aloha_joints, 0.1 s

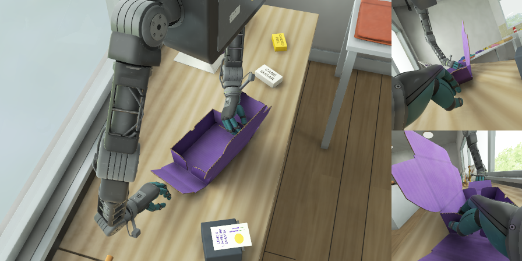R joints 20 30 -122 64 -7 36 56, -68 -108 38, -69 23 -69, 12 97 21, 0, tips 26 44 122, 21 55 125, 4 52 125, -12 49 122. L joints -13 40 -51 48 -46 73 29, 16 276 38, -24 -51 -83, 0 85 -52, 14, tips 15 -32 124, 21 -61 125, 4 -61 126, -13 -62 121. Torso joints 662. Base. Camera -539 909 1455, 34 -52 -78, -85 -53 -2
[-0.225, 0.706, -0.887, 0.846, -0.795, 1.273, 0.499, 0.15, 0.015, -0.032, 0.124, 0.021, -0.061, 0.125, 0.004, -0.061, 0.126, -0.013, -0.062, 0.121, 0.341, 0.515, -2.135, 1.118, -0.129, 0.630, 0.982, 0.00, 0.026, 0.044, 0.122, 0.021, 0.055, 0.125, 0.004, 0.052, 0.125, -0.012, 0.049, 0.122, 0.662, 0.000, 0.000, 0.000]

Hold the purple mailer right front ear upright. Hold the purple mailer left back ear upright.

[-0.228, 0.715, -0.886, 0.858, -0.794, 1.270, 0.503, 0.15, 0.015, -0.032, 0.124, 0.021, -0.061, 0.126, 0.004, -0.061, 0.125, -0.013, -0.062, 0.121, 0.335, 0.480, -2.137, 1.048, -0.117, 0.672, 1.011, 0.00, 0.021, 0.073, 0.106, 0.019, 0.034, 0.115, 0.005, 0.042, 0.120, -0.011, 0.044, 0.120, 0.660, 0.000, 0.000, 0.000]
